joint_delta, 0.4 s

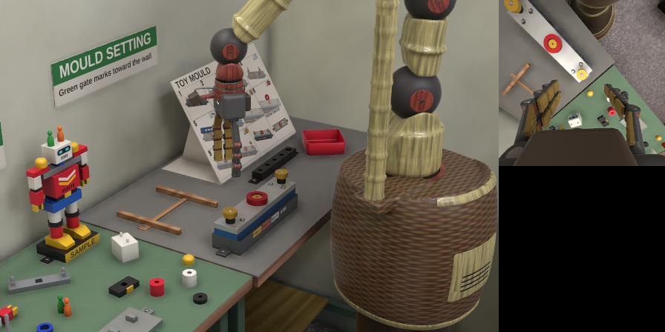R joints -56 -5 32 110 0 42 169, 269 361 233, 0 0 -100, -92 39 0, 90. Torso joints 343. Base. Camera -1071 1474 1017, 68 -60 -42, -66 -75 0

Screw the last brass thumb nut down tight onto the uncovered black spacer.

R500498494498500513499500 B500500500
